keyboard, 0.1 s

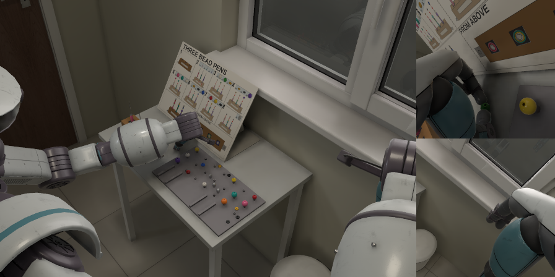R 345 648 507, -1 100 -1, 64 1 77, 119, tips 21 -14 152, 30 130 154, 6 130 155. L -119 1101 1199, -38 92 12, -8 10 -99, 1, tips 24 -42 132, 27 -73 135, 9 -54 82. Base. Camera 1823, 0 67 74, 100 0 0

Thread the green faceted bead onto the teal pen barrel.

L> r2 x1
